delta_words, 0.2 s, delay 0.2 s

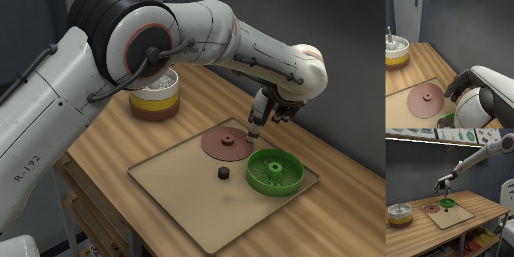R 173 635 828, -23 97 7, 31 1 95, 53, tips 21 29 177, 34 103 178, 9 104 178, -14 57 94, -30 56 84. Camera 1499, 2 61 79, 100 -3 0

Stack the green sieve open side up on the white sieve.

R right 52 down 44 near 48 tipaway 0 open 1t500500500i500500500m500500500r500500500l500500499
